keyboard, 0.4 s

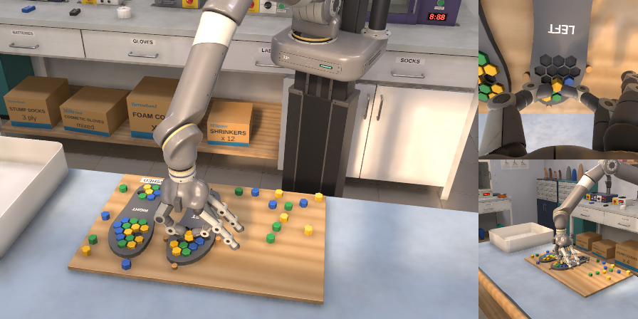R -111 806 867, 5 100 -1, 99 -5 -16, 12, tips 0 -21 158, 30 116 164, 0 15 160, -30 115 164. Base. Camera 862, 1 56 83, 100 -1 0

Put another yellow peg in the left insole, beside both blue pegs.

> d1 f5 s1 x12
